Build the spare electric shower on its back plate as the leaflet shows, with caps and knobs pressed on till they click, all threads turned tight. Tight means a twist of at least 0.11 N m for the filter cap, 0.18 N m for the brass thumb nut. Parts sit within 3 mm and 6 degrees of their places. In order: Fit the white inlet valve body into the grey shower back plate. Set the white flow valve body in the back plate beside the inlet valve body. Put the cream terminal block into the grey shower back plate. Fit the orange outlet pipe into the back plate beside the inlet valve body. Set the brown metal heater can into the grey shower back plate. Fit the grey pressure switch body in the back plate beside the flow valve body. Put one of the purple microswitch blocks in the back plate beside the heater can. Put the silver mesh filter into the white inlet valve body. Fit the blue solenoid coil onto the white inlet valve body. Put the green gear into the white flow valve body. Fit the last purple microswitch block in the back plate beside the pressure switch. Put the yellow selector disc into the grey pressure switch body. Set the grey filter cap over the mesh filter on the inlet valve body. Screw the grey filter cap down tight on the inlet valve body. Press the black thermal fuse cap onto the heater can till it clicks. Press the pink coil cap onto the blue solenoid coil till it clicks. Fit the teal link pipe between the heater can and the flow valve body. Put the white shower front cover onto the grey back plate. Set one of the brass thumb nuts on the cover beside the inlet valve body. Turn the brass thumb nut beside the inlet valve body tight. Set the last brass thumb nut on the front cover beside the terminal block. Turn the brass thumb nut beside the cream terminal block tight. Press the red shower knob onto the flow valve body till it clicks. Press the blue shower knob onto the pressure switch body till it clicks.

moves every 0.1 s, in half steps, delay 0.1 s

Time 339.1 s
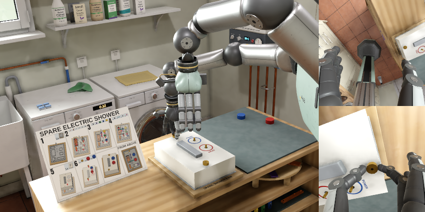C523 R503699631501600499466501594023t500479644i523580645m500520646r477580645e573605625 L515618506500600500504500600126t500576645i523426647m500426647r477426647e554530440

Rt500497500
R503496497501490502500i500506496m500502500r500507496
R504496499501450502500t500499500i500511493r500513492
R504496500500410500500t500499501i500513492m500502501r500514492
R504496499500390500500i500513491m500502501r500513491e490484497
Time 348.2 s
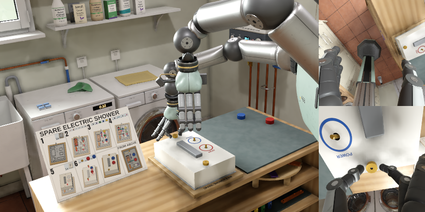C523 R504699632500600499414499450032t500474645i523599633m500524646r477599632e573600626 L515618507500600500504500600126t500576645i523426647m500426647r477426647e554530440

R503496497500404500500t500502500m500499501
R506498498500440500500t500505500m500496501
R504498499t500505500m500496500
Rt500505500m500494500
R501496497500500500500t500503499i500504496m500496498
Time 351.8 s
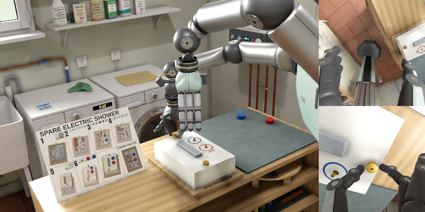C523 R503699632500600499415500552031t500475645i523596635m500524646r477598633e573602625 L515618507500600500504500600126t500576645i523426647m500426647r477426647e554530440

R503496497500386500500r500504497
R503496497500384500500r500504496
R504498499500388500500e489484493
R504498499500394500500t500501500i500506495m500499500r500501499
R501496497500434500500t500505500m500496500
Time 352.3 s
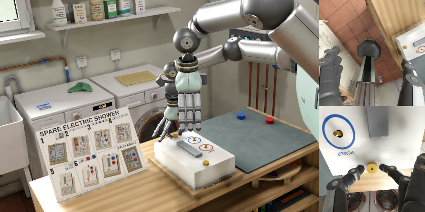C523 R504699632500600499419500441031t500475645i523596635m500524646r477602630e572599625 L515618507500600500504500600126t500576645i523426647m500426647r477426647e554530440

R503498497500476500500
Rt500505500i500503497m500496500
Rt500501500m500499500
Rt500504499i500499500m500494498r500498502
Rt500508497i500498502m500487495r500494505
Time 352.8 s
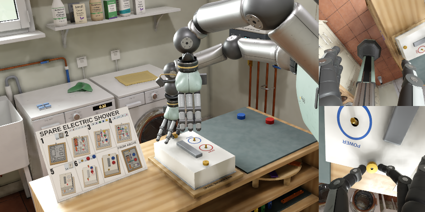C523 R504699632500600499440499420024t500479645i523601631m500520646r477602629e572598625 L515618507500600500504500600126t500576645i523426647m500426647r477426647e554530440

Ri500495504
Rt500509497i500494504m500487496r500494505
R503496497500504500500i500494505r500494505
R503498497500518500500i500493505m500487496r500494505
R501498497500554500500t500509497i500493504r500493505
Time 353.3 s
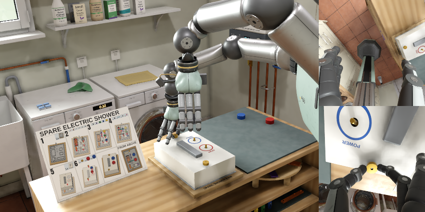C523 R504699632500600499439499420021t500480644i523593637m500519646r477596634e572598625 L515618506500600500504500600126t500576645i523426647m500426647r477426647e554530440

R501498497502590499500i500495503m500486495
R504498499502608499500t500510497i500497502
R504498499501614502500t500511496i500495503m500484494r500498501
R502498499501614502500t500512496i500496502m500482494r500497501e495510498
R502498499500612500500i500498501r500497502
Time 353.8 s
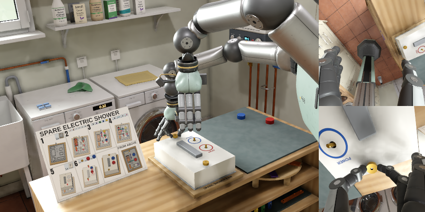C523 R504699631500600499403500477020t500480644i523587641m500518646r477589640e573601626 L515618506500600500504500600126t500576645i523426647m500426647r477426647e554530440

R503498497500612500500i500499500r500496502
R503498497500612500500t500509497i500499500m500487495r500496502
R503500497500612500500t500503499i500499500m500495498r500499500
R503500497500604500500t500499500m500500499r500503498
R503498497500564500500i500501500m500501500
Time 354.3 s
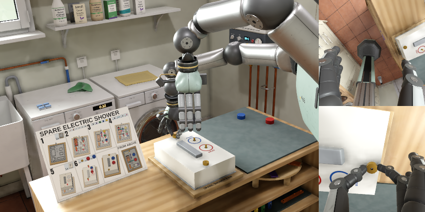C523 R503699632500600499440501580020t500480644i523582643m500519646r477583643e573605625 L515618507500600500504500600126t500576645i523426647m500426647r477426647e554530440

R501498497500522500500t500498500r500502499
Rt500498500m500501500
Rt500496500m500503500
R503496497
Rt500497500i500507496m500503500r500506496
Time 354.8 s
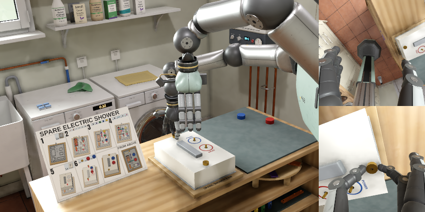C523 R503700632500600499466501594025t500478644i523583643m500520646r477586641e573606625 L515618507500600500504500600126t500576645i523426647m500426647r477426647e554530440

R503496497500494500500i500512493r500511493e494490496
R503496497500456500500i500515490r500513491
R503494497501416502500t500499500i500512490m500501500r500510492
R504496499501400502500i500507494r500506495
R504496499500398500500i500506495r500504497
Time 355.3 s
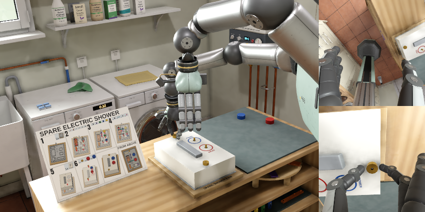C523 R503699631500600499445501584030t500475645i523595636m500523646r477597634e573604625 L515618507500600500504500600126t500576645i523426647m500426647r477426647e554530440

R503496497500396500500
R503498497500396500500
R503498497500396500500e487486494
R501496497500396500500r500503497
R503496497501396502500
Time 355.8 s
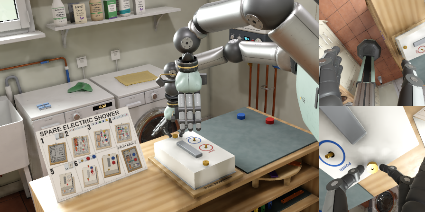C523 R504699632500600499400500492031t500475645i523603629m500524646r477600631e573601626 L515618507500600500504500600126t500576645i523426647m500426647r477426647e554530440

R506498498501404502500t500501500m500499500r500502498
R504496499500440500500t500504500m500496500
R503496497500480500500
Rt500504500m500496500
Rt500504500m500496500
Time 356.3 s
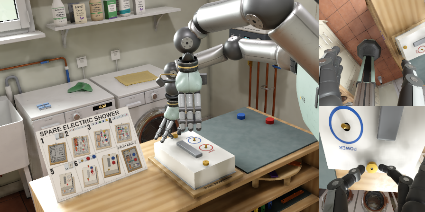C523 R504699631500600498426499432027t500477645i523603629m500521646r477600631e573599626 L515618507500600500504500600126t500576645i523426647m500426647r477426647e554530440

Rt500502499m500496499r500502498
Rt500506498i500497503m500490497r500499500
Rt500508497i500493506m500488495r500496504
Ri500492506m500488496r500494505
R502498499502506499500t500509498i500493506m500487496r500494504
R502498499502516499500i500494505r500495504
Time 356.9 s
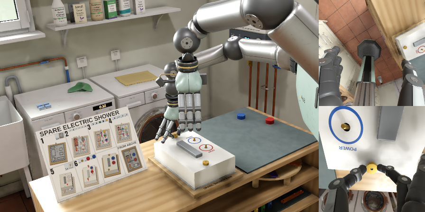C523 R504699631500600499426499433021t500480644i523597634m500518646r477596635e573599626 L515618506500600500504500600126t500576645i523426647m500426647r477426647e554530440

R502498499500550500500i500493504r500495503
R502500499500584500500t500509497m500485495r500495503
R502500499500598500500t500510496i500497502m500483493
R502500499500600500500t500511496m500482493r500495503e496508495
R502500499500602500500r500495503
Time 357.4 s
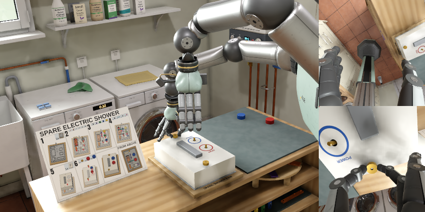C523 R504699631500600499402500481020t500480644i523585642m500518646r477588640e573601625 L515618506500600500504500600126t500576645i523426647m500426647r477426647e554530440

R504498499500602500500
R504500499500604500500
R504500499500602500500t500508497i500502499m500487495
R504500499502600499500t500503499i500501500m500495499r500501500
R506500498502594499500t500499500i500499500m500501500r500501499e493508494
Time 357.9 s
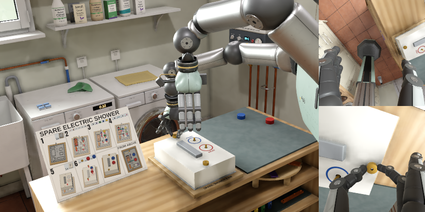C523 R503699631500600499428500569020t500480644i523586642m500518646r477583643e573604625 L515618506500600500504500600126t500576645i523426647m500426647r477426647e554530440

R506498498500560500500i500499501
R504498499500522500500t500499500
R501498497t500498500m500500499r500499500
Rt500496500i500504498m500503500r500505497
Rt500496500
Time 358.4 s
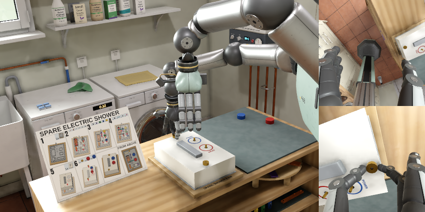C523 R504699632500600500466500594023t500479644i523584643m500520646r477579646e573605625 L515618507500600500504500600126t500576645i523426647m500426647r477426647e554530440

Ri500505497r500508495
R503496497500492500500i500509494m500502500r500514491
R503496497498456501500i500511492r500514491
R503496497498418501500i500508494r500518487
R503496497501400502500m500501501
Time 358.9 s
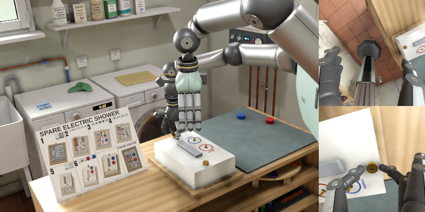C523 R503699631500600499453501588030t500475644i523593637m500523646r477588641e573605625 L515618506500600500504500600126t500576645i523426647m500426647r477426647e554530440

R503496497500398500500i500504497
R504496499500398500500t500499500r500507494e490486495
R501496497500398500500i500504497r500504496
R503496497500398500500i500504496r500504496
R503498497500398500500i500504496r500502498
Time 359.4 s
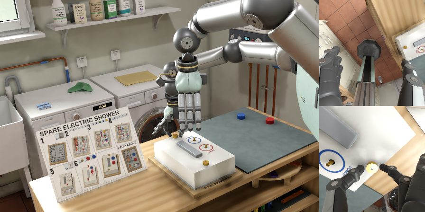C523 R503699631500600499401500513032t500474645i523598633m500524647r477601631e572601625 L515618506500600500504500600126t500576645i523426647m500426647r477426647e554530440

R504498499500396500500
R504498499500396500500i500502498e489486493
R504498499500398500500
R501494497501406502500t500501501i500505496m500498500
R503496497500440500500t500504501m500494500
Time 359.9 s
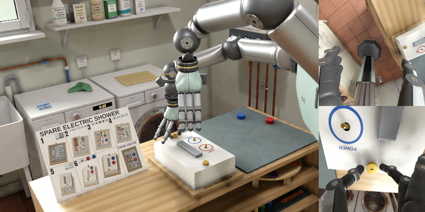C523 R504699632500600499433499426032t500474645i523597634m500524647r477603629e572598625 L515618507500600500504500600126t500576645i523426647m500426647r477426647e554530440

R503498497500480500500t500504500
Rt500505500m500495500
Rt500503499m500496499
R504496499500500500500t500507498i500499500m500491497r500497503
Rt500511496i500496503m500484493r500494505
